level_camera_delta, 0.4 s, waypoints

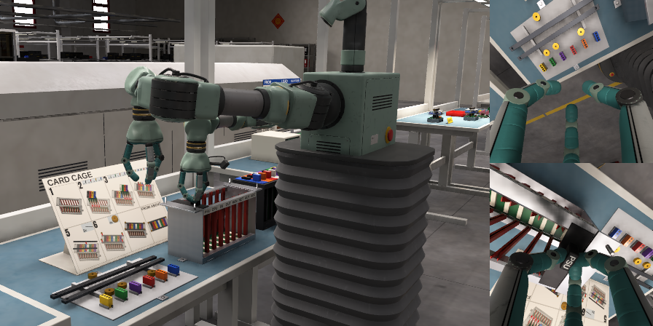R -147 432 1576, -3 100 0, -58 -2 -81, 7, tips 0 -15 144, 5 8 142, -4 9 141. L -254 311 1346, 0 100 0, 56 0 83, 34, tips 0 25 147, 21 -12 147, -22 -12 147. Base. Camera 627, 0 20 98, 100 -2 0

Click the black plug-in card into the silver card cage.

R500501500500500499538t500538470i465475457m533474459 L498501500500500500501t500500500i500500500m500500500 B500500500
